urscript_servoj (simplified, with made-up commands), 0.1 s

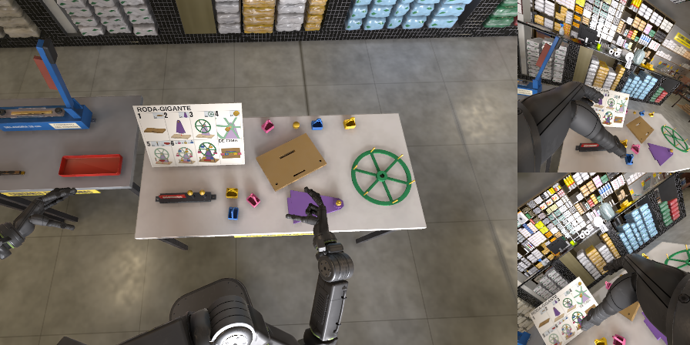R joints -44 22 79 132 91 -52 56, 284 -495 418, 82 50 -28, 51 -86 -4, 81, tips 13 -11 103, 20 89 104, 5 90 105, -9 34 56, -18 33 50. L joints 55 51 -34 119 89 -56 67, 479 79 504, -17 -87 -47, -98 19 0, 81, tips 13 10 103, 18 -89 104, 3 -89 105, -11 -90 102, -24 -88 86. Torso joints 814. Base. Camera 133 -300 1228, 33 -14 -93, -38 -92 1
right: servoj([-0.7755, 0.3796, 1.3849, 2.3044, 1.5884, -0.9126, 0.9822])
right: rq_move(0)
right: set_thumb([0.013, -0.011, 0.103])
right: set_index([0.020, 0.089, 0.104])
right: set_middle([0.005, 0.090, 0.105])
right: set_ring([-0.009, 0.034, 0.056])
right: set_little([-0.018, 0.033, 0.050])
left: servoj([0.9619, 0.8966, -0.5853, 2.0827, 1.5587, -0.9747, 1.1687])
left: rq_move(0)
left: set_thumb([0.013, 0.010, 0.103])
left: set_index([0.018, -0.089, 0.104])
left: set_middle([0.003, -0.089, 0.105])
left: set_ring([-0.011, -0.090, 0.102])
left: set_little([-0.024, -0.088, 0.086])
set_torso([0.814])
set_base([0.000, 0.000, 0.0000])

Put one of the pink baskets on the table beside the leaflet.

right: servoj([-0.7755, 0.3833, 1.3847, 2.3025, 1.5871, -0.9127, 0.9846])
right: set_thumb([0.013, -0.010, 0.103])
left: servoj([0.9667, 0.8928, -0.5873, 2.0794, 1.5572, -0.9774, 1.1703])
set_base([0.002, -0.002, -0.0001])
